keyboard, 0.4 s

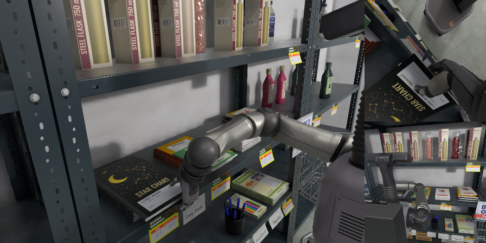R -40 414 615, -64 42 65, 30 91 -30, 31, tips 13 20 104, 18 62 105, 3 65 105, -10 64 102. Base. Camera 459, -2 32 95, 100 5 0

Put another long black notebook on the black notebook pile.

> d11 f3 s10 k2 l3 x4 index 0 -3 0 middle 0 -6 0 ring 0 -5 0
